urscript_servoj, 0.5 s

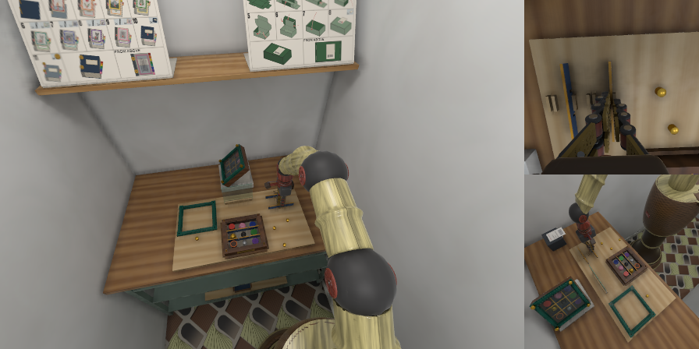R joints -14 46 23 69 1 41 86, 706 174 57, 0 0 -100, -95 -30 0, 3. Torso joints 338. Base. Camera 60 204 988, 67 8 -74, 12 -99 0
servoj([-0.2490, 0.8102, 0.4074, 1.1997, 0.0100, 0.7205, 1.5028])
rq_move(249)
set_torso([0.338])
set_base([0.000, 0.000, 0.0000])

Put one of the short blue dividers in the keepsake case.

servoj([-0.2776, 0.7109, 0.4031, 1.2617, 0.0077, 0.7643, 1.4375])
rq_move(255)
